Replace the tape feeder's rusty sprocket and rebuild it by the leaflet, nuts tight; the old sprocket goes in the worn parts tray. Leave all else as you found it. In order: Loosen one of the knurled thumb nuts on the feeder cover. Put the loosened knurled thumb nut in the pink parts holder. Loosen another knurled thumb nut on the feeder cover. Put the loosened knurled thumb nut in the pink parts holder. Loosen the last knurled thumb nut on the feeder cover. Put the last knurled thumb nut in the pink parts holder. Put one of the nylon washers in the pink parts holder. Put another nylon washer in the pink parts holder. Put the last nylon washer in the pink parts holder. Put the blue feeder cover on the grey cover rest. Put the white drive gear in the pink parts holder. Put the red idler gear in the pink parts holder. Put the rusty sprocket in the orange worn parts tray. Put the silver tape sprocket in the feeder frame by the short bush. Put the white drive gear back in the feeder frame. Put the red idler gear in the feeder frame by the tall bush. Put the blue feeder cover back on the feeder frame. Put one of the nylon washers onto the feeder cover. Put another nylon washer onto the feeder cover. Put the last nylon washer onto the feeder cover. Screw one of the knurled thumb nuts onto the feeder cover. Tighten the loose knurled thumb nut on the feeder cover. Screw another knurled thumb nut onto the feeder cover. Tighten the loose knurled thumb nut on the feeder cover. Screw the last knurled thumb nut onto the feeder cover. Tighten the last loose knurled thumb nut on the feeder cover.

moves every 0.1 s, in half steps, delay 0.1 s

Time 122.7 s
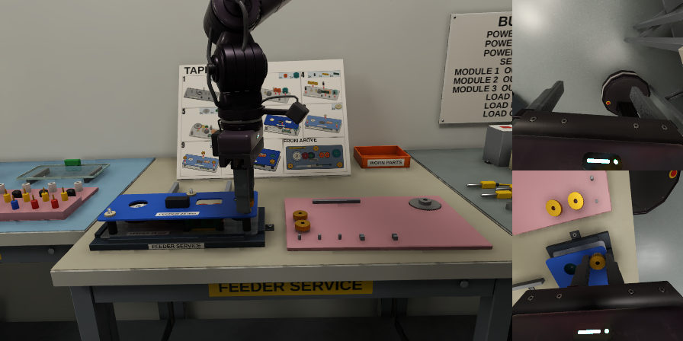C518 R495559392500600500491500400024e549452426 L393537317500600500566500575110e421440254

R503498499500390500500
R503498499500390500500
R503498499500390500500
R503498499500390500500e469468497
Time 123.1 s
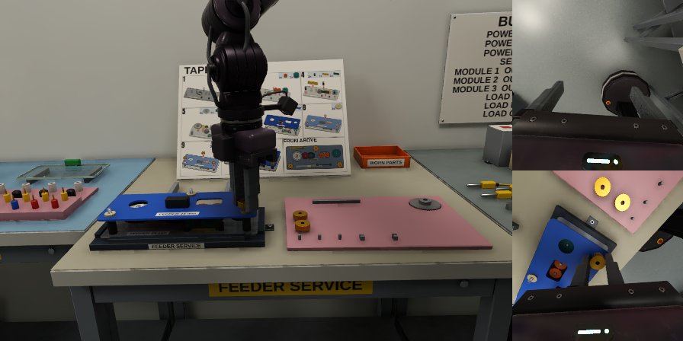C518 R495559392500600500568500426024e545446426 L393537317500600500566500575110e421440254

R502498501500392500500
R502498501500424500500
R502498501502468501500
hold
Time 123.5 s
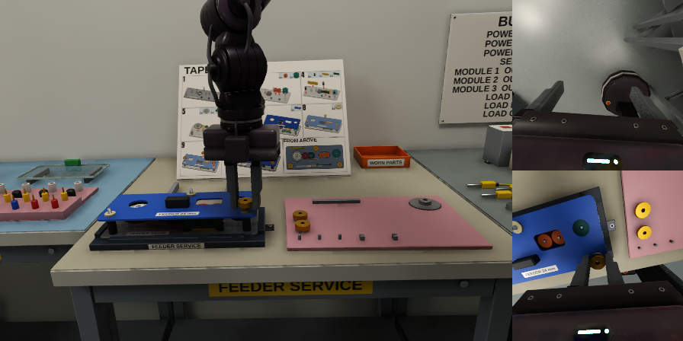C518 R495559392500600500599500483024e539440426 L393537317500600500566500575110e421440254

hold
R502498501499502502510
R502498501499500502508
R502498501500500500500
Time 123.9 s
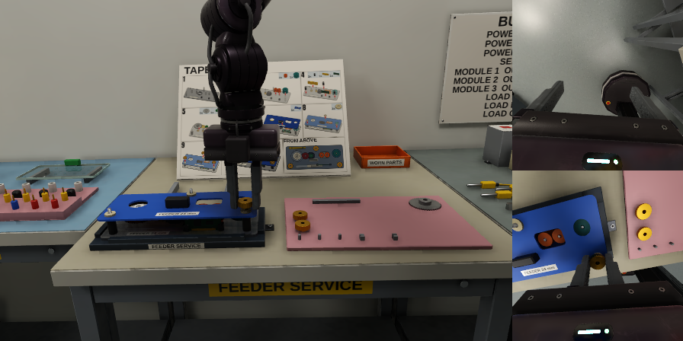C518 R495559392500600500599500483024e539440426 L393537317500600500566500575110e421440254

hold
hold
hold
R503500499500514500500
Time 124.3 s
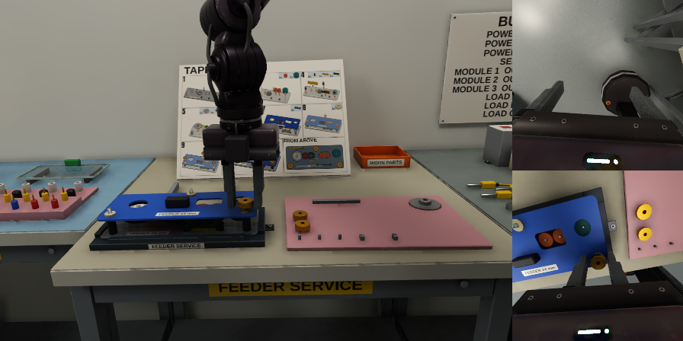C518 R494559392500600500599500483032e539440426 L393537317500600500566500575110e421440254

R504500498500556500500
R504500500500592500500
R504500500500606500500
R503498499502610501500
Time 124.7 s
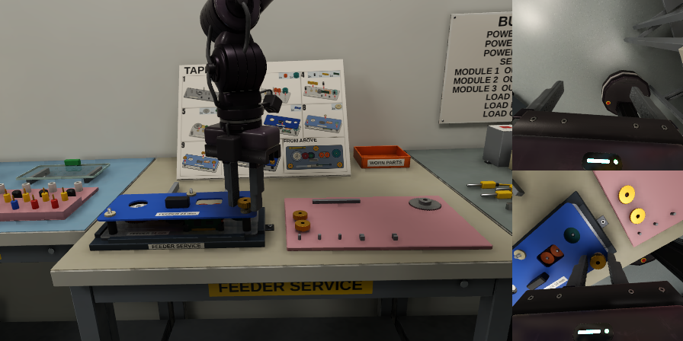C518 R495559392500600500579500439032e542443426 L393537317500600500566500575110e421440254

R503498499500610500500
R503500499499610502500
R504500500500610500500e515522498
R503498499500608500500
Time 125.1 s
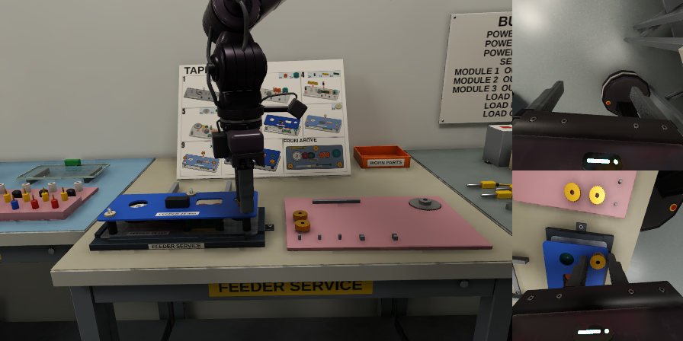C518 R495559392500600500508500400032e548450426 L393537317500600500566500575110e421440254

R502498501500608500500
R504500500500610500500
R503500499500610500500
R503500499500610500500
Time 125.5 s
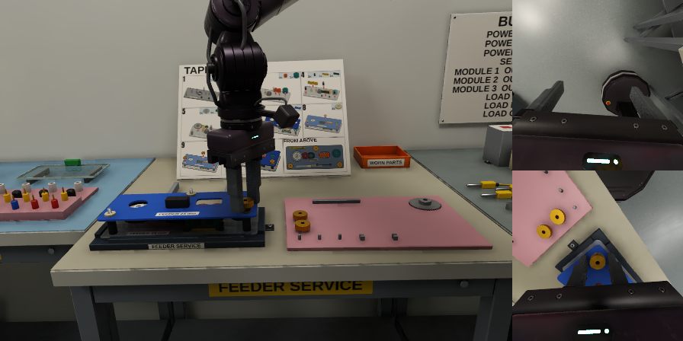C518 R495559392500600500432500427032e552455426 L393537317500600500566500575110e421440254

R503500499500610500500
R503500499500610500500e507518493
R503498499500610500500
R501498498500610500500
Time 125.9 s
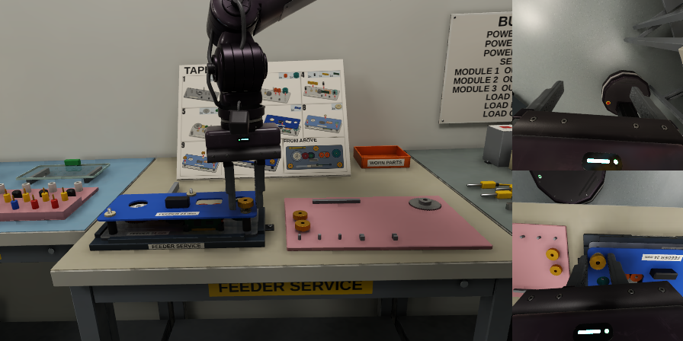C518 R495559392500600500400500502032e555460424 L393537317500600500566500575110e421440254

R503500499500608500500
R503500499500608500500
R502498501500610500500
R502498501500610500500e504516490
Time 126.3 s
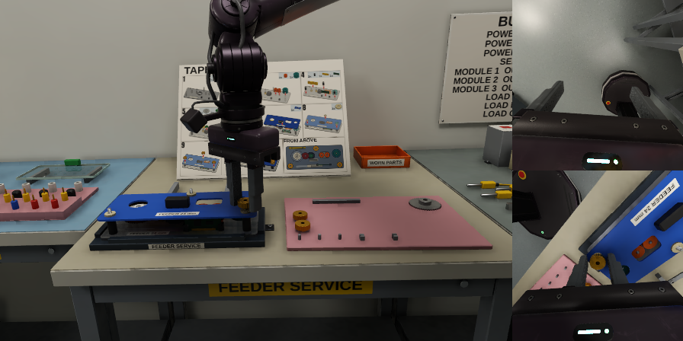C518 R495559392500600500426500568032e558465422 L393537317500600500566500575110e421440254

R503500499500610500500
R503500499500610500500
R503498499500610500500
R503498499500596500500
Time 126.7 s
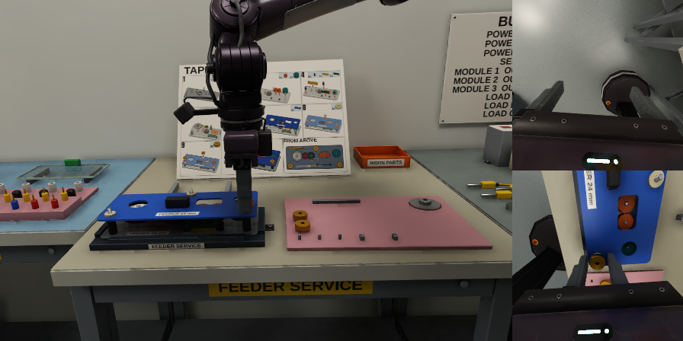C518 R495559392500600500511500599032e560469420 L393537317500600500566500575110e421440254

R503500499500554500500
hold
hold
R503498499500500500468
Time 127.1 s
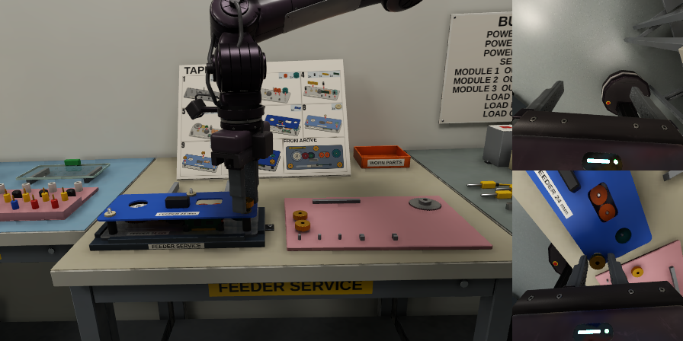C518 R495559392500600500544500590032e562472418 L393537317500600500566500575110e421440254

hold
hold
hold
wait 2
R503500499500498500500
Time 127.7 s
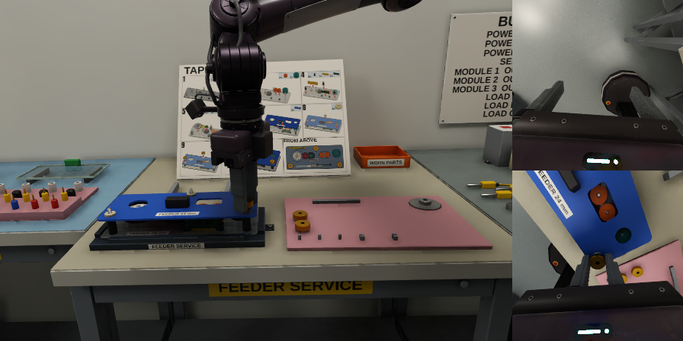C518 R495559392500600500545500590025e562472418 L393537317500600500566500575110e421440254

R503500499500466500500
R503500499500422500500e488482511
R503500499500398500500
R503500499500392500500
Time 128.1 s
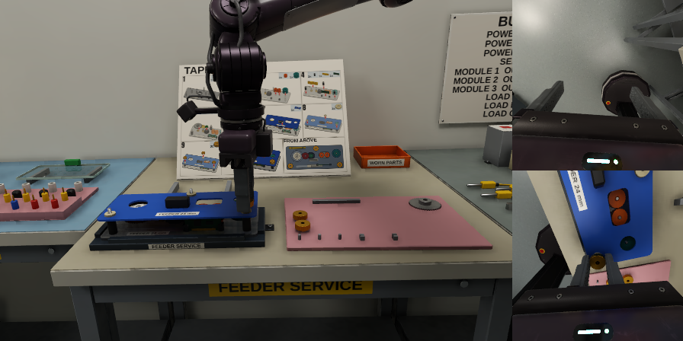C518 R495559392500600500507500600025e561470419 L393537317500600500566500575110e421440254

R503500499500392500500
R503500499500392500500
R503500499500392500500e484476511
R503498499500392500500
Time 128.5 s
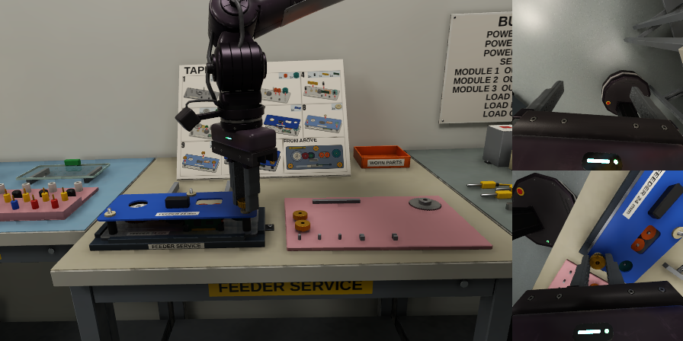C518 R495559392500600500432500573025e558466421 L393537317500600500566500575110e421440254

R503500499500392500500
R503500499500390500500
R503500499500390500500
R503500499500392500500
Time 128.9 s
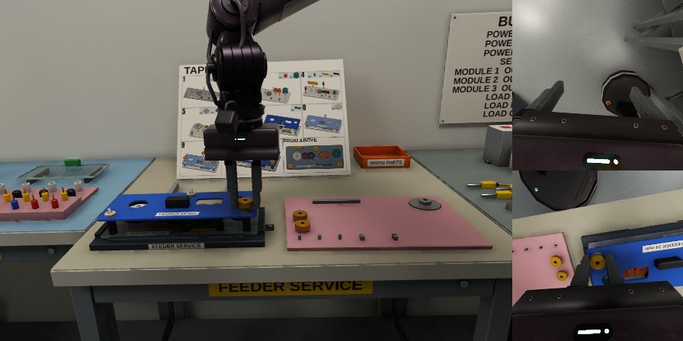C518 R495559392500600500400500500025e556461424 L393537317500600500566500575110e421440254

R503500499500392500500e479476508
R503498499500392500500
R503498499500390500500
R503500499500390500500
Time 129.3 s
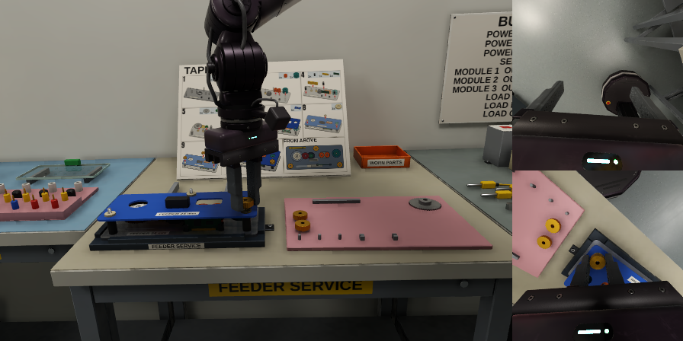C518 R495559392500600500432500426025e552456425 L393537317500600500566500575110e421440254

R503500499500392500500
R503500499500392500500
R503500499500392500500e473470502
R503498499500392500500
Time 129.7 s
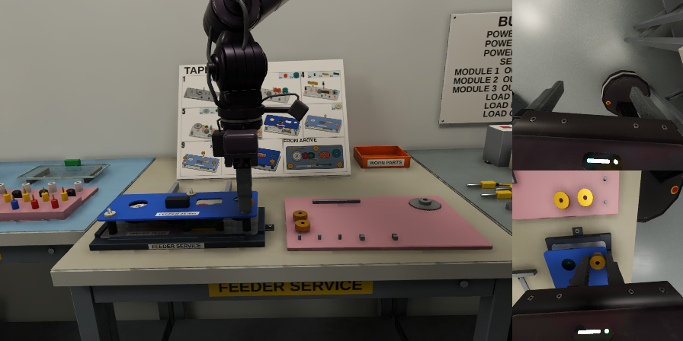C518 R495559392500600500508500400025e549451426 L393537317500600500566500575110e421440254

R502498501500392500500
R502500501500390500500
R503498499500390500500
R503498499500394500500
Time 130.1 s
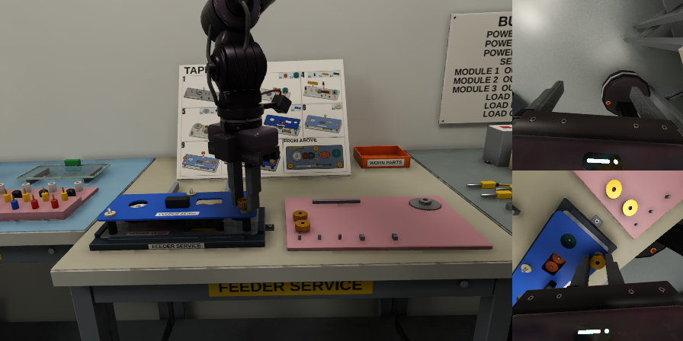C518 R495559392500600500579500439025e543445427 L393537317500600500566500575110e421440254

R502496501500426500500
R502492501499468502500
R503490499
R504494500
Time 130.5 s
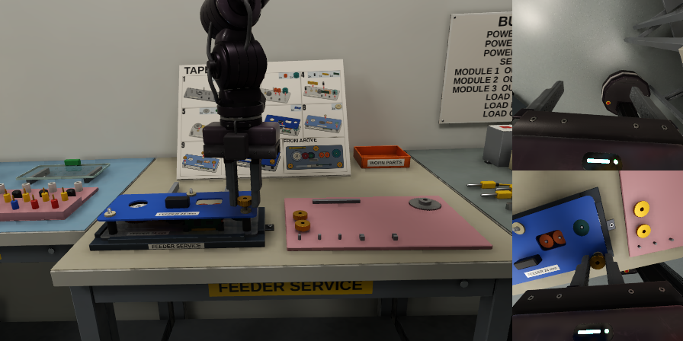C518 R495558392500600500598500479025e540441426 L393537317500600500566500575110e421440254

hold
hold
R507482504500522500500
R513468510500546500500
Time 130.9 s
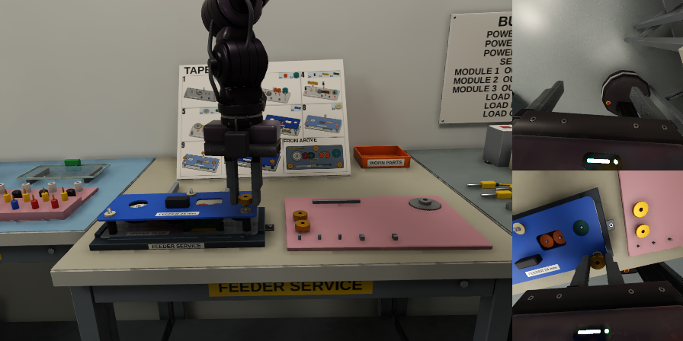C518 R495557392500600499597500477025e541440427 L393537317500600500566500575110e421440254

R523470519500570500500
R534482528500588500500
R541490532500596500500e554504512
R541494532500596500500e553504509
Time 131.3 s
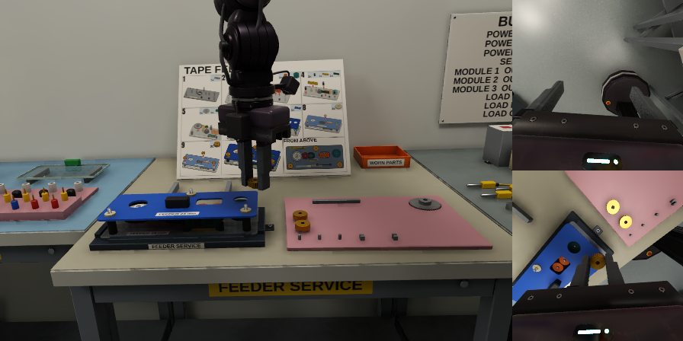C518 R500552397500600500569500428025e550440430 L393537317500600500566500575110e421440254

R537496532500596500500e552506507
R538500533500596500500e552508504
R539502531500596500500e553508502
R538504530500596500500e549508500
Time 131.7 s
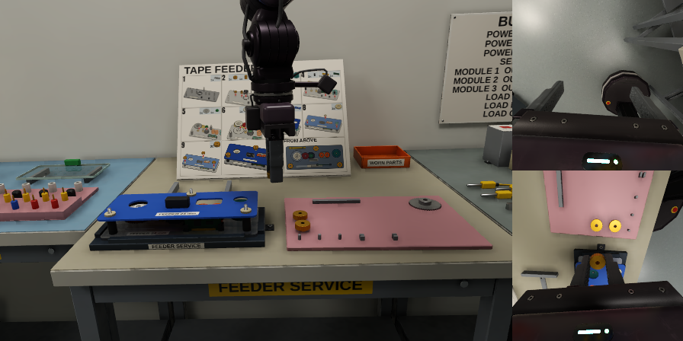C518 R508552404500600500503500400025e563441431 L393538317500600500566500575110e421440254

R537510532500598500500e542508498
R535518531500596500500
R531526526500596500500
R527534521500598500500
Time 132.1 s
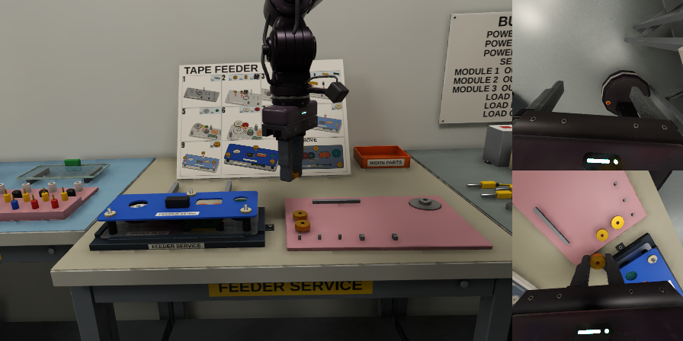C518 R516555411500600500435500424025e574443431 L393537317500600500566500575110e421440254

R521538515500596500500
R514542511500592500500
R509548505500574500500
R504548500500552500500
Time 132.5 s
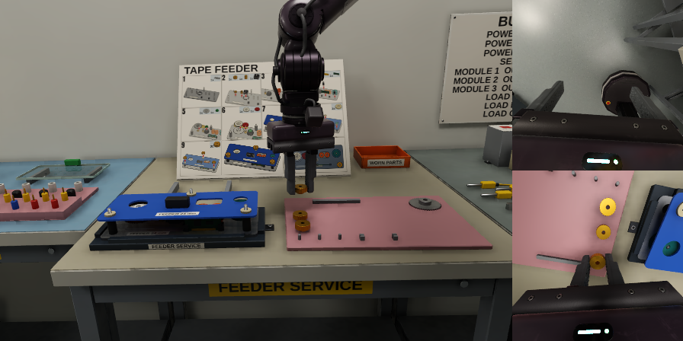C518 R520564414500600500401500485025e578448429 L394537317500600500566500575110e421440254

R503536499502528501500e482518496
R503524499
R500512500
hold
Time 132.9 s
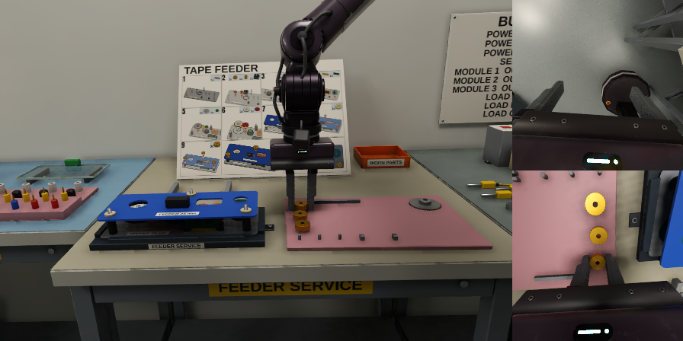C518 R520572414500600500400500503025e576452428 L393537317500600500566500575110e421440254

hold
R503500499500500500510
R503500499500500500504
R501484498500504500500
R501456498500510500500
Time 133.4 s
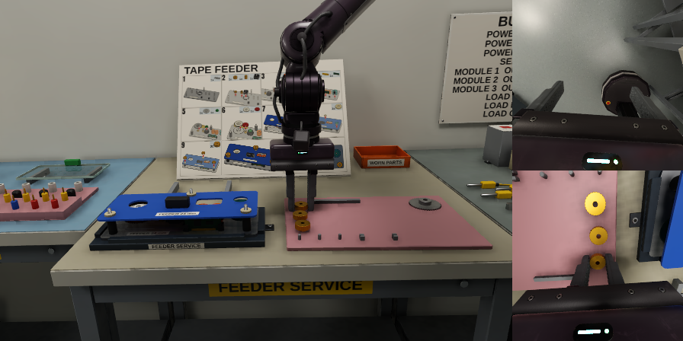C518 R520571414500600500400500503025e575452428 L393537317500600500566500575110e421440254

R484428495500524500500
R459410486500544500500
R428422479500556500500
R397454472498560499500
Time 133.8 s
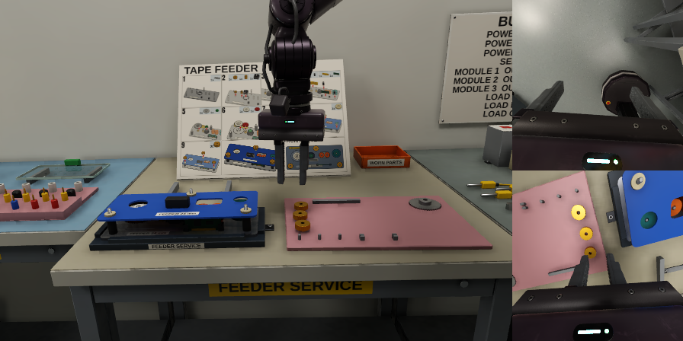C518 R513555413499600500404499528029e577448429 L394537317500600500566500575110e421440254

R379480467498562499500e385524492
R376494465500562500500e378526481
R378498465500562500500
R380498466500562500500
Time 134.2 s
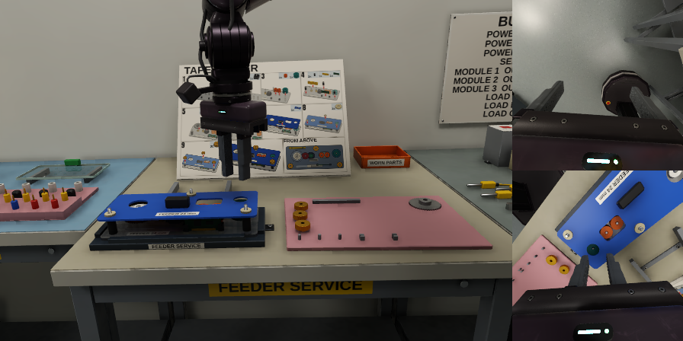C518 R487552406500600500427500568029e556453427 L393538317500600500566500575110e421440254

R383498465500562500500
R382498467502562501500
R385500469502558501500
R391502470500554500500e396496414
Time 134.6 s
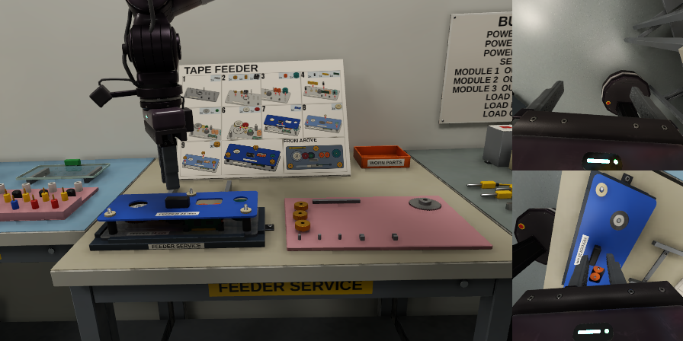C518 R460552399500600500466500594029e531458416 L393537317500600500566500575110e421440254

R405508474499548502500e400490407
R431520483501538503500
R457534490502526501500
R478538494502516501500
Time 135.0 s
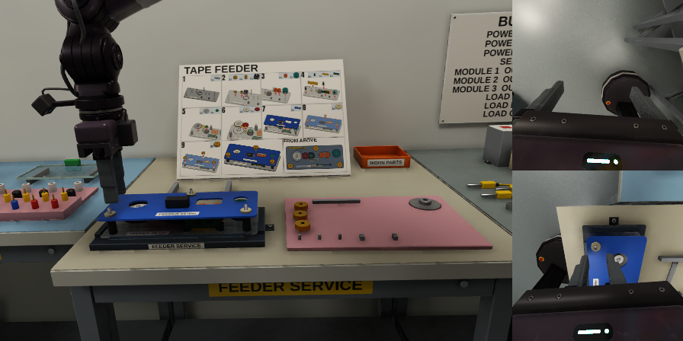C518 R441555394501600499498501600029e511457397 L393538317500600500566500575110e421440254

R494528499
R505516503
hold
hold
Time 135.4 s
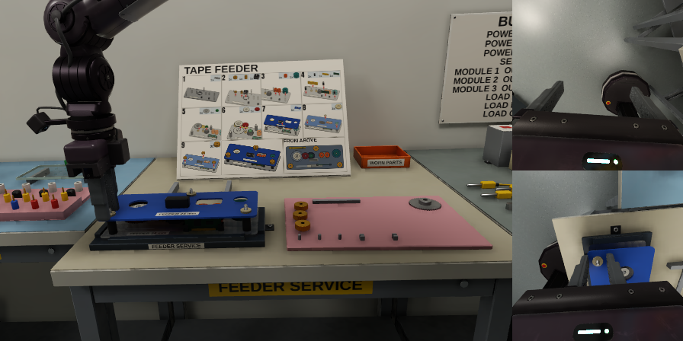C518 R438561393500600500503500600029e504459384 L393537317500600500566500575110e421440254

hold
R508496498
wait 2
R512496496
R515494495
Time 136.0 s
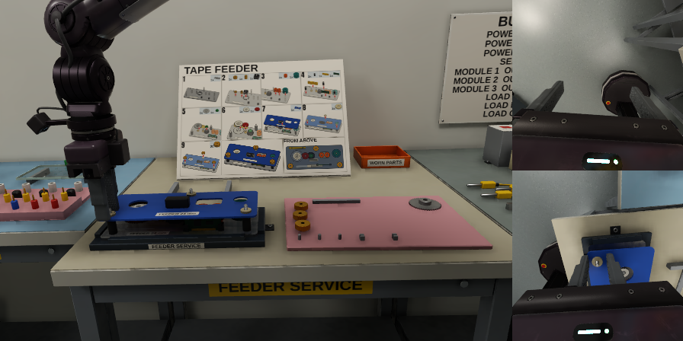C518 R438561393500600500503500600029e504459383 L393537317500600500566500575110e421440254

hold
hold
hold
hold
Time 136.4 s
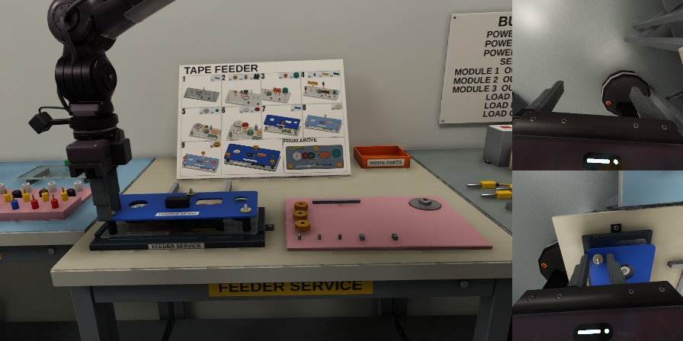C518 R439561393500600500503500600029e506459387 L393537317500600500566500575110e421440254

hold
R507496500500500500472
hold
hold
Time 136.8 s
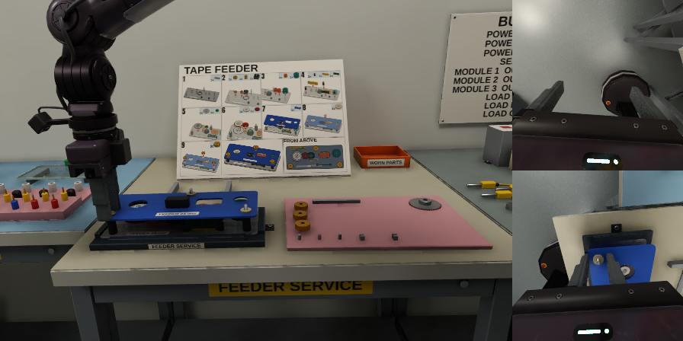C518 R439561393500600500503500600029e506459386 L393537317500600500566500575110e421440254

hold
hold
hold
hold
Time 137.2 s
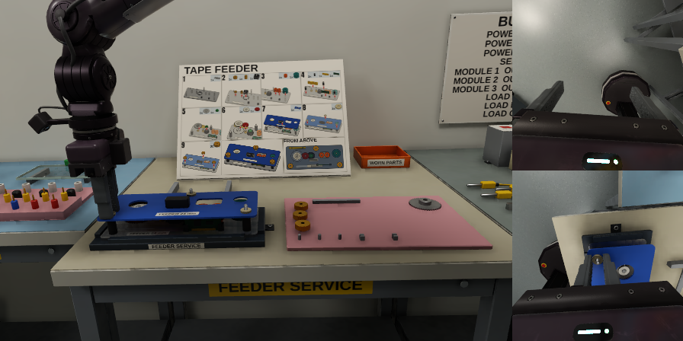C518 R439561393500600500503500600017e506459386 L393537317500600500566500575110e421440254

R508488498
R509472501
R523462500
R546460502
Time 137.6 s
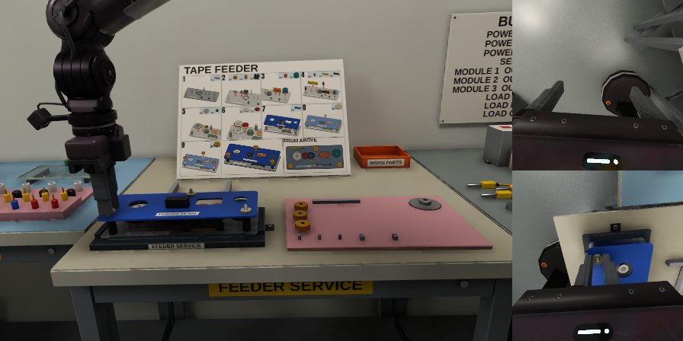C518 R439559393500600500502500600017e507459390 L393538317500600500566500575110e421440254

R567464506
R588476505
R607490505
R618498507e592498569
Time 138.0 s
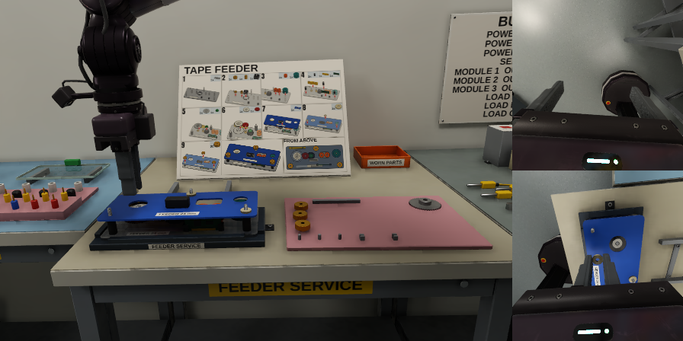C518 R452552394500600501503499600017e521459408 L393537317500600500566500575110e421440254

R625500507e596486565
R629500505e599490552
R629500505e604492541
R628500506e607488533
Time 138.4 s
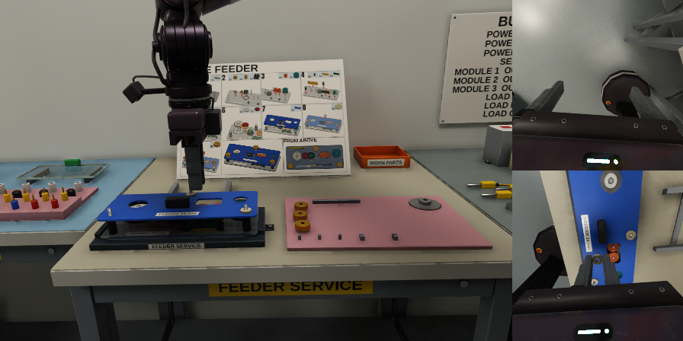C518 R479551396500600500503500600017e544458422 L393537317500600500566500575110e421440254

R627500508
R630502507
R627504508
R618526507
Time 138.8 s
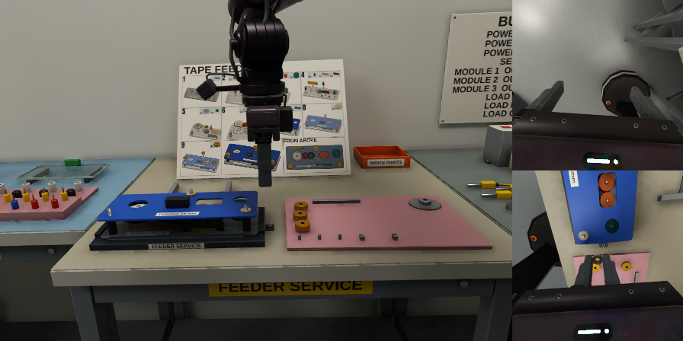C518 R507552397500600500503500600017e569455427 L393537317500600500566500575110e421440254

R605552506
R571572504
R534580502
R511564502
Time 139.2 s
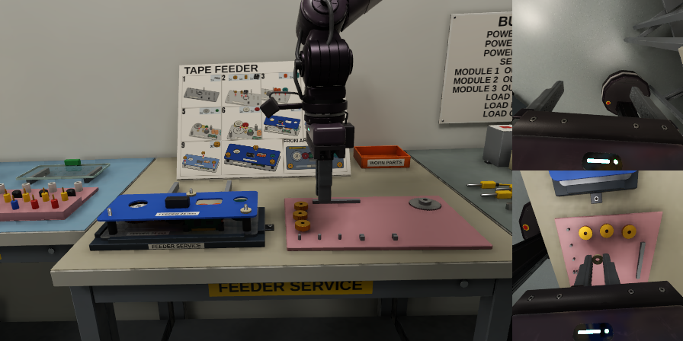C518 R528562399500600500503500600017e587453425 L394537317500600500566500575110e421440254

R503538499
R501516498
hold
hold
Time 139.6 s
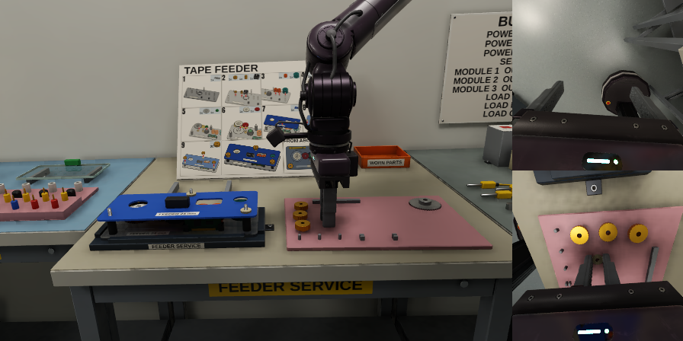C518 R529572399500600500503500600017e586457424 L393537317500600500566500575110e421440254

hold
R501500498500500500512
hold
hold
hold
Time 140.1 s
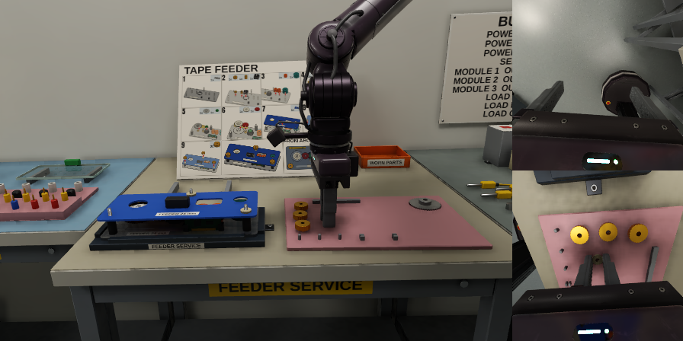C518 R530572399500600500503500600017e586457424 L393537317500600500566500575110e421440254

hold
hold
R503496499
R501476498
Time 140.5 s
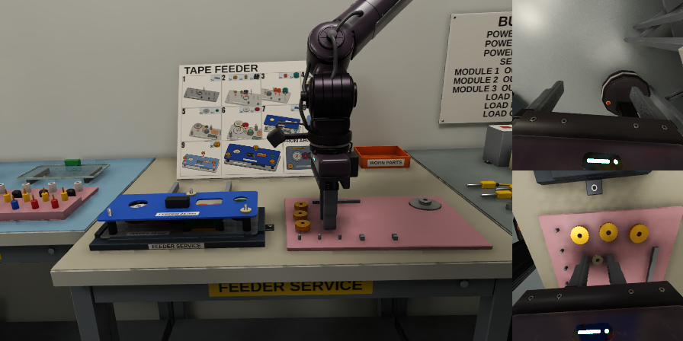C518 R530572399500600500503500600029e586457424 L393537317500600500566500575110e421440254

R497448501
R481424505
R457414509
R427432516
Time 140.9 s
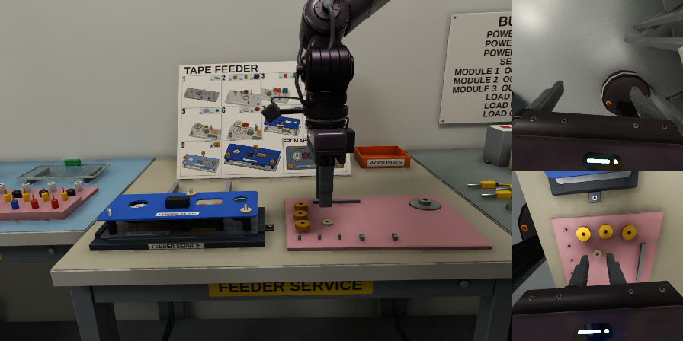C518 R526559400500600500503500600029e587453425 L394537317500600500566500575110e421440254

R400460521
R386482524e399516508
R385494525e394514500
R386498524e397512492
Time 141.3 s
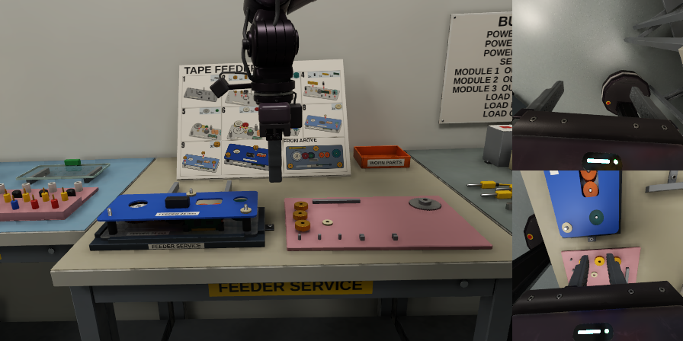C518 R504552405500600500503500600029e572455427 L393537317500600500566500575110e421440254

R388498522e396510485
R389502523
R392510522
R418526518
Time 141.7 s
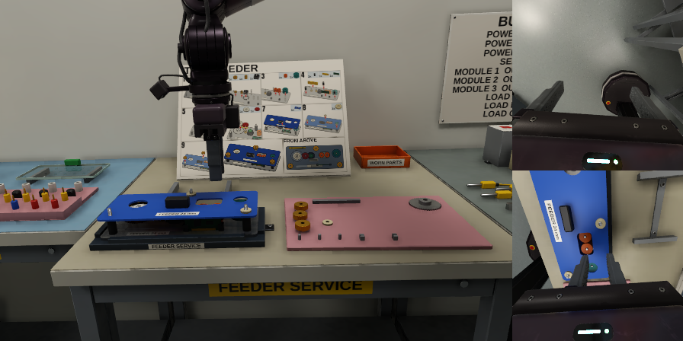C518 R482552410501600500503500600029e550457424 L393537317500600500566500575110e421440254

R453540511
R484538507
R501528503
R507514500
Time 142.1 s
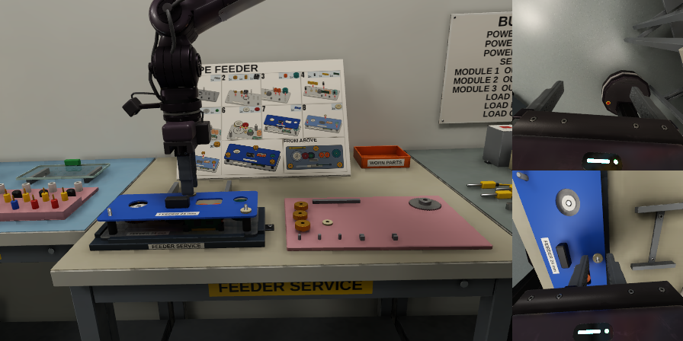C518 R469559412501600500503500600029e537460418 L393538317500600500566500575110e421440254

hold
hold
hold
R502500501499500502472
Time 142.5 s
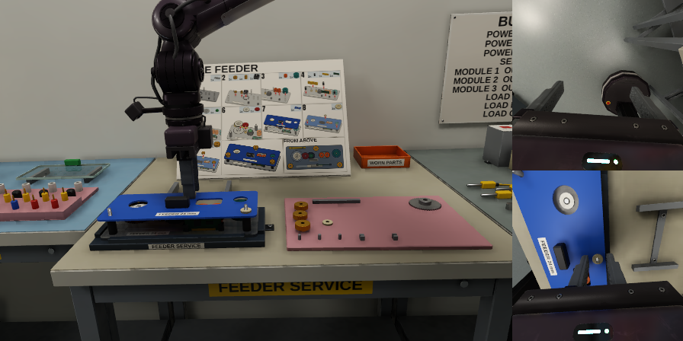C518 R469561412500600500503500600029e537461418 L393537317500600500566500575110e421440254

hold
R504498500500500500500
hold
hold
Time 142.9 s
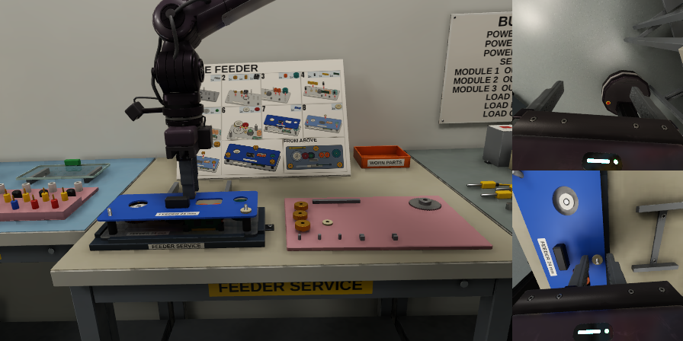C518 R469561412500600500503500600029e537461418 L393537317500600500566500575110e421440254

hold
hold
hold
hold
hold
